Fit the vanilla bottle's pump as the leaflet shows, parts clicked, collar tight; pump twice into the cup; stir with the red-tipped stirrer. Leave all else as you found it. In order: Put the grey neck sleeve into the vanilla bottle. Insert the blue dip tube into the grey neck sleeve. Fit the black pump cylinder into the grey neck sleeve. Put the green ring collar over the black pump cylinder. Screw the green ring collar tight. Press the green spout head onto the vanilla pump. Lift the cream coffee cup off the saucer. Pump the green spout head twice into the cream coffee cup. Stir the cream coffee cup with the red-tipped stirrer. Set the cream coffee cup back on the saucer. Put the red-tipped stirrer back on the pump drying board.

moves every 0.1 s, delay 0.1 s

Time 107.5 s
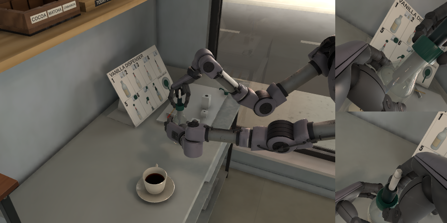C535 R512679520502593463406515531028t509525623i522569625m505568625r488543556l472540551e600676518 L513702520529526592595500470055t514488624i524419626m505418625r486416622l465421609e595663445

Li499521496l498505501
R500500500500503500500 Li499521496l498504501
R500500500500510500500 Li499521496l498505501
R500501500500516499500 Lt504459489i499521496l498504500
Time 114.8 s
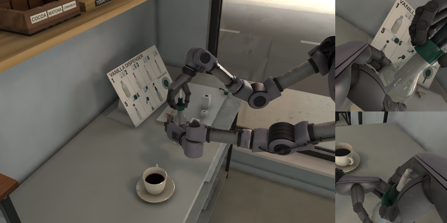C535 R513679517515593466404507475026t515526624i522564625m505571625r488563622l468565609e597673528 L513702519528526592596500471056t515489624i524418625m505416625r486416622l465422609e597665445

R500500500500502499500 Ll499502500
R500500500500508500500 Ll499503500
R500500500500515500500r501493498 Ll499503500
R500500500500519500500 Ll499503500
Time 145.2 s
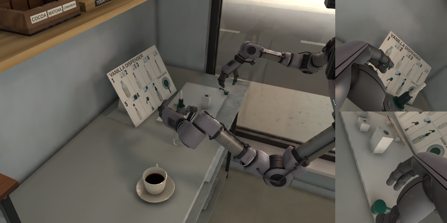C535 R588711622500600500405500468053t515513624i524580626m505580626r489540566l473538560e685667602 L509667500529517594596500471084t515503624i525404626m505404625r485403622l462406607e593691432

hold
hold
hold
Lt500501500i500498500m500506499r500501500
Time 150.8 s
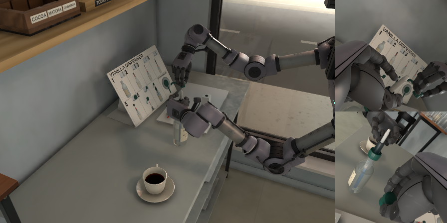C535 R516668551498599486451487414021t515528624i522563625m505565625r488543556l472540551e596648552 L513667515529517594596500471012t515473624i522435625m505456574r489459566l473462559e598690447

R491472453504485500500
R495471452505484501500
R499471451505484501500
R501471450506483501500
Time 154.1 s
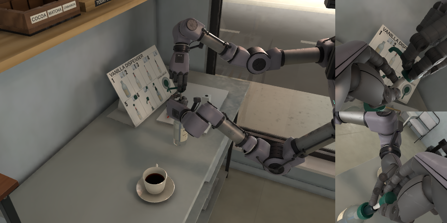C535 R514654516496600501491500400020t516529624i522562625m505565625r488543556l472540551e589631529 L513667515529517594596500471000t515463624i521442626m505456574r489460566l473462560e598690447

R501508500 L500499500t505464480i497537476r500500497l500500497
R501510500 Lm500500497r500500497
R500510500 Li497537476m500500497r500500497l500500498
R500510500 Lt507466481m500500497r500500497l500500498
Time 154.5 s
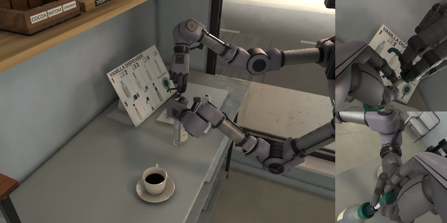C535 R514655516496600501491500400020t516529624i522562625m505565625r488543556l472540551e589632528 L513667515529517594596500471000t514460623i521444625m505456570r489460562l473462557e598690447

R501509500 Lm500500497r500500497l500500498
hold
Lm500500497r500499497l500499498
hold
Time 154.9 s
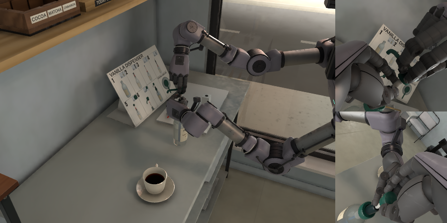C535 R514656516496600501491500400020t516529624i522562625m505565625r488543556l472540551e589633528 L513667515529517594596500471000t514460623i521444625m505456567r489460559l473462554e598690447

Lm500500497l500499498
Lr500499499l500499498
R500506500
R500504500
R500501500 Lt508466481m500499499r500499499l500499499
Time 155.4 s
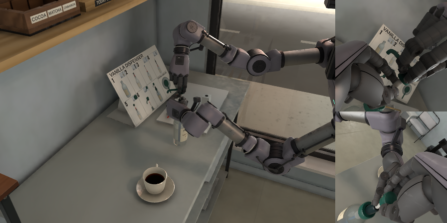C535 R514656516496600501491500400020t516529624i522562625m505565625r488543556l472540551e589632528 L513667515529517594596500471000t514460623i521444625m505456563r488458556l472461551e597690447

R501500500 L501500500
R501498500 L501501500
L500501500
hold
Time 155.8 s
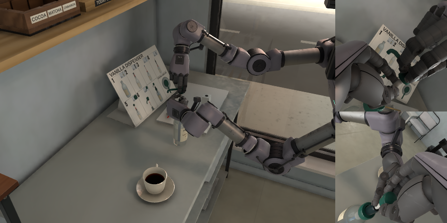C535 R514656516497600501491500400020t516529624i522562625m505565625r488543556l472540551e589632528 L513667515529517594596500471000t514460623i521444625m505455563r488457555l472460550e597690447

hold
hold
Lt505474487i498530483
Lt502491497i499511496
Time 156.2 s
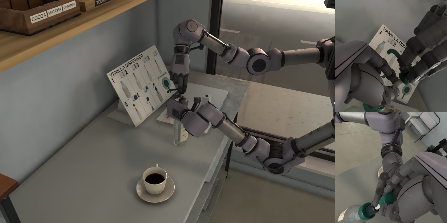C535 R514656516496600501491500400020t516529624i522562625m505565625r488543556l472540551e589632528 L513667515529517594596500471000t515461623i521444625m505455563r488457555l472460550e597690447

Rm500478488 Lt500501500i500499500
hold
Li500499500
Lt500500499
Lt500502500i500498500
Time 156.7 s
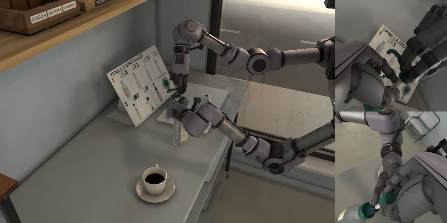C535 R514656516496600501491500400020t516528624i522562625m505565625r488543556l472540551e589632528 L513667515529517594596500471000t515463623i521441626m505455563r488457555l472460550e597690447

Lt500507500i501494499m500501503r500501503l500501503
Lt500511501i501491500m500501506r500503506l500501504
Lt500512501i501489500m500500506r500502507l500501504
Lt500511501i501491500m500500506r500501506l500501505
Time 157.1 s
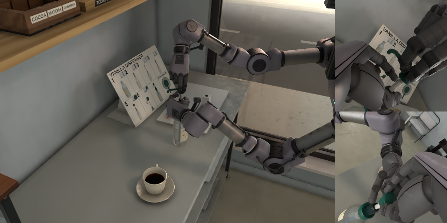C535 R514656516496600501491500400020t516528624i522562625m505565625r488543556l472540551e589632528 L513667515529517594596500471015t515474624i522432626m505456568r489460561l473461554e598690447

Lm500500505r500500504
Lm500501504r500500503l500501503
Ll500501502
hold
Lm500500501
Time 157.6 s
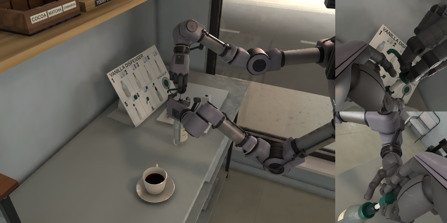C535 R514656516496600501491500400020t516528624i522562625m505565625r488543556l472540551e589632528 L513667515529517594596500471024t514481625i523427625m505457574r489460566l473463559e598690447

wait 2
R500499500500498500500t501520494i499492498m500488495 L498500494
R500499500500497500500t499500500i500499500m500499500 L496500486
R499499500500496500500t500499500i500501500m500501500 L493501475499499500500
R499497500 L491504466498497500500
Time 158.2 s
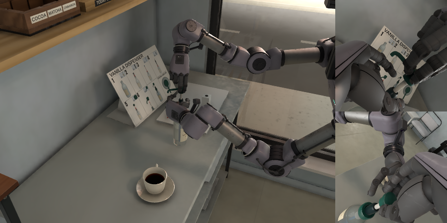C535 R514655516496600501495500400024t515526625i522563625m505566625r488543556l472540551e589630529 L511667510528518594596500471024t514481625i523427625m505457574r489460566l473463559e596691442

R499486500500503500500t500501499m500501499 L490510459496492499500
R498475500499510499500t500500499i500501500 L491516456494488498500
R497473501499515498500t500495500i500505500m500505500r500500501l500500501 L492518454492485498500
R495479502499516497500t500493500i501509500m500508501r500499505l500499504 L492520453491483499500
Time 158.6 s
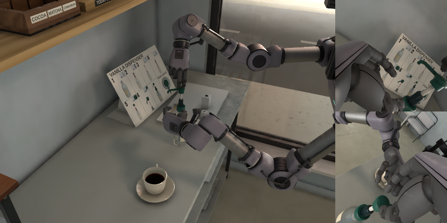C535 R513647516498600500483500401027t515525624i522565625m505568625r488543556l472540551e588627529 L506673492514525596599497486024t514481625i523427625m505457574r489460566l473463559e599694429

R496488501500511497500t500491500i501511500m500510500l500499504 L492520453491483499500
R498496500500504499500i501509500m500507500r500499505l500499505 L492520455492483499500
Rr500499505l500499504 L491520455492483499500
Rr500499505l500499504 L492520454491483499500
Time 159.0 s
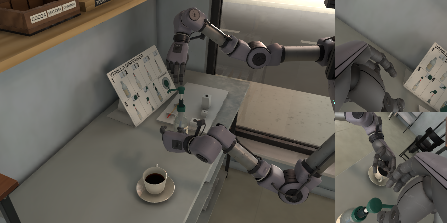C535 R512644516500600500474500404046t515517624i523577625m505578625r489541563l473539557e588625529 L502682472491537593599495511024t514481625i523427625m505457574r489460566l473463559e605698418

Rr500499503 L492520454491483498500
L491520455492483498500
L490521455491483499500
L491520456491483499500
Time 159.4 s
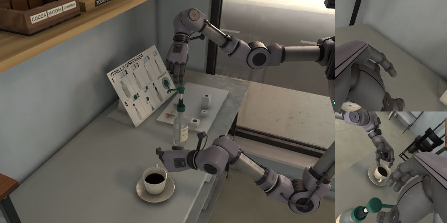C535 R512644516500600500474500403047t515516624i523578625m505578625r489540566l473538559e588626529 L497691453471548583594496535024t514481625i523427625m505457574r489460566l473463559e610699410

L491520455491482499500
L491520459492484499500
L494513474495490499500
hold
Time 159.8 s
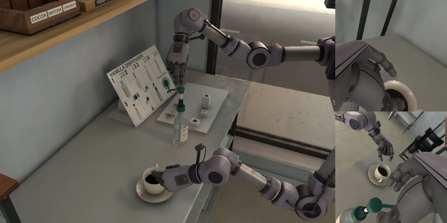C535 R512644516500600500474500403047t515516624i523578625m505578625r489540566l473538559e588626529 L493698436456557570585500553024t514481625i523427625m505457574r489460566l473463559e612699405

hold
L500501501
hold
hold
Lt501501500i500498501
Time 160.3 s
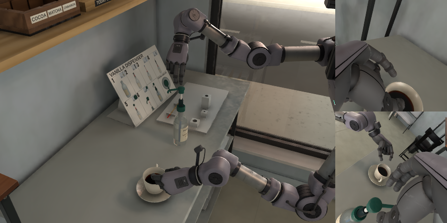C535 R512644516500600500474500403047t515516624i523578625m505578625r489540566l473538559e588626529 L493698436456557569584500554024t514481625i523427625m505457574r489460566l473463559e612699405

Lt500507501i501490502m500499511r500501505l500500501
Lt500518501i502481501m500488532r500500525l501503514
Lt500526499i502474498m500458546r499473550l499489539
Lt500523497i502482498m500446536r496446548l492457546
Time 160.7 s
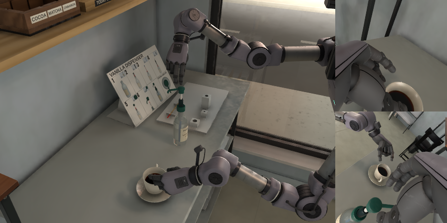C535 R512644516500600500474500403047t515516624i523578625m505578625r489540566l473538559e588626529 L493698436456557569584500554059t515498626i525406627m505442610r489457597l474465579e612699405

Li501489498m500458515r495438525l487437526
Li500495499m500475502r497467506l490454504
Lr499484498l495477494
Lr499493498l498491496
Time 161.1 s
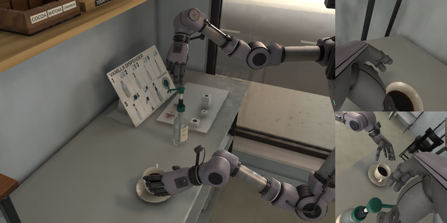C535 R512644516500600500474500403047t515516624i523578625m505578625r489540566l473538559e588626529 L493698436456557569584500554096t515512623i526395625m505395626r484399623l461403606e612699405

hold
Rt500499501i500502501m500498500
Rt500493502i501509502m500488495
Rt500483501i502518501m500475479
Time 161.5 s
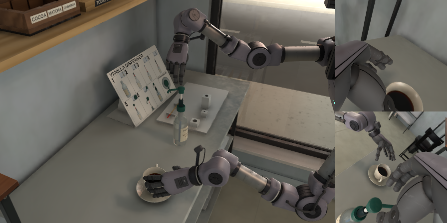C535 R512644516500600500474500403049t515513625i524582627m505573624r489540566l473538559e588626529 L493698436456557569584500554096t514512623i526395625m505394626r484394621l460398603e612699405

Rt500477499i502522499m500471461
Rt500480497i502517497m500481458
Rm500492477
hold
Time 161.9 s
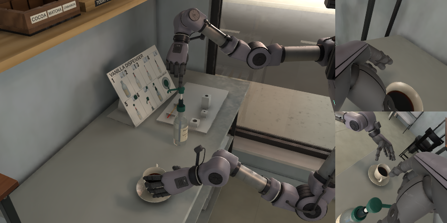C535 R512644516500600500474500403070t515489623i526605625m505544578r489540566l473538559e588626529 L493698436456557569584500554096t514512623i526395625m505394626r484394621l460398603e612699405

Rm500500496
hold
hold
hold
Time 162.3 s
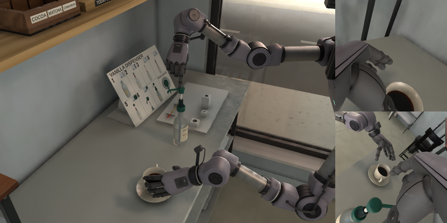C535 R512644516500600500474500403072t515488623i526605624m505544574r489540566l473538559e588626529 L493698436456557569584500554096t514512623i526395625m505394626r484394621l460398603e612699405

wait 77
Rt500507501i499495501 L493510510
Rt500510501i499491501 L487520520
Rt500509501 L485525525500499500500
Rt500507500i500494500 L487524520
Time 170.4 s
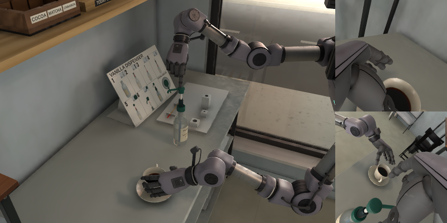C535 R512644517500600500474500403058t515497624i525597626m505544574r489540566l473538559e588626529 L489705443456557569584500554096t515512623i526395625m505394626r484393621l460398603e610699414

Rt500502500 L492525512
Rt500512501i499489501m500500499r500500499 L497523505
Rt500501500i500497500m500500501r500500501 L500515501
Rt500499500m500500501r500500501 L500506500
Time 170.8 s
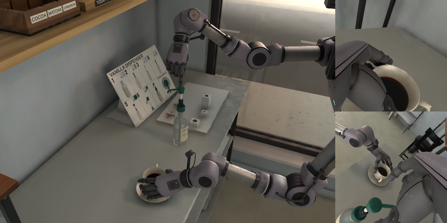C535 R512644516500600500474500403046t515505625i524588626m505544574r489540565l473538559e588626529 L487713446455557569584500555096t515512623i526395625m505394626r484393621l460398603e610700419

hold
hold
Ri500501500
Lt500492502i500501500m500502500r500503500l500502501
Lt500489502m500505500r501506500l501504502
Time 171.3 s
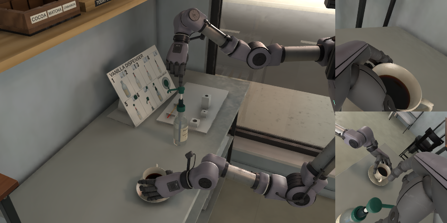C535 R512644516500600500474500403051t515502624i525591626m505544575r489540566l473538559e588626529 L486714446455557569584500555096t515510623i526395625m505395626r484394621l460399604e610700419

Ll501504502
Lt501498501m500504500r501506500l501504502
Lm500504500r501506500l501505502
Lm500504500r501506500l501505502
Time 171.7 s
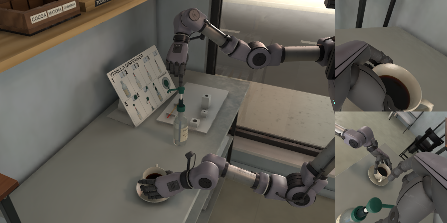C535 R512644516500600500474500403051t515502624i525591626m505544575r489540566l473538559e588626529 L486714446455557569584500555096t514509624i526396625m505401626r485403621l462406607e610700419

Lt501498501m500505500r501506500
Lm500505500r501506500l501503501
Lm500505500r501506500l501504501
Lt501500500m500505500r501506500l501504501
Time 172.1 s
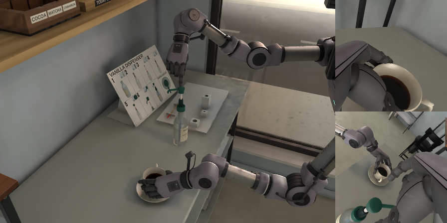C535 R512644516500600500474500403051t515502624i525591626m505544575r489540566l473538559e588626529 L486714446455557569584500555095t515511623i526396625m505406625r485411621l463412609e610700419

Lt500498501i500501501m500500499r500496500l500498499
Lt500488503i500505502m500501500l499494498
Lt500478504i499509502m500504500
Lt500475504i499511503m500507500
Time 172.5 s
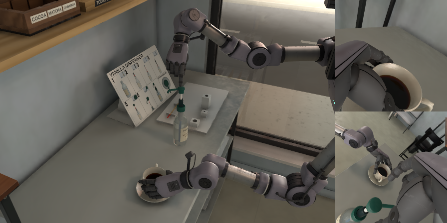C535 R512644517500600500474500403051t515502624i525591626m505544575r489540566l473538559e588626529 L487714446455557569584500555090t515507625i526398626m505406625r485407621l462408608e610700419

Lt500480503i499511503m500509500
Lt500480503i499515503m500512500r500502500l500502501
Lm500512499
hold
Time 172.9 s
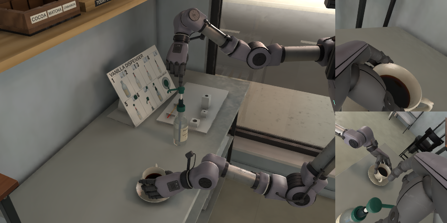C535 R512644516500600500474500403051t515502624i525591626m505544575r489540566l473538559e588626529 L487714446455557569584500555088t514506625i525399626m505406626r485408621l463409608e610700419

Lt501478503i499512502
hold
hold
hold
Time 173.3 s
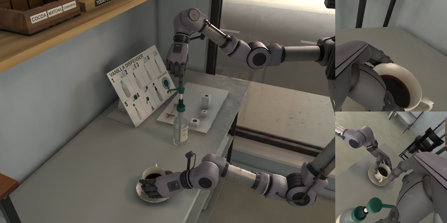C535 R512644517500600500474500403051t515502624i525591626m505544575r489540566l473538559e588626529 L487714446455557569584500555086t515505625i525400626m505406625r485409621l463410609e610700419

hold
hold
L500498500
L500490500
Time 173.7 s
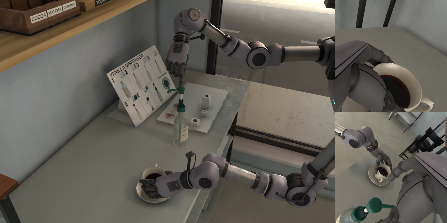C535 R512644516500600500474500403051t515502624i525591626m505544575r489540566l473538559e588626529 L487713446455557569584500555086t515504625i525400626m505406625r485409621l463410609e610700419

L499481500
L498473500
L499474500
L500483500
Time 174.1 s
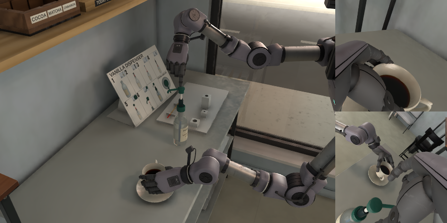C535 R512644516500600500474500403051t515502624i525591626m505544575r489540566l473538559e588625529 L487705446455557569584500555086t514504625i525400626m505406625r485409621l463410609e608699419

hold
hold
R500500500
L499499499t502481502i500512502m500513499
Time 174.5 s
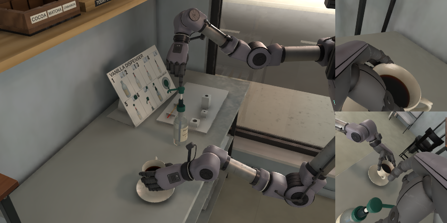C535 R512644517500600500474500403051t515502624i525591626m505544575r489540566l473538559e588626529 L487704446455557569584500555086t514504625i525400626m505406625r485409621l463410609e608699419

hold
L499499499
hold
hold
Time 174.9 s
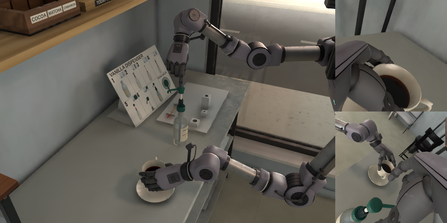C535 R512644517500600500474500403051t515502624i525591626m505544575r489540566l473538559e588626529 L486704446455557569584500555084t514502625i525401626m505406625r485409621l463410609e608699418

Ri500499500 L499498502500501500500
R500501500t500503498i500496497 L498493514500506500500
R500502500t500505496i500495495 L497487528500512500500t502484502i500510502
R499503500t500506494i500495493 L496483537501515501500
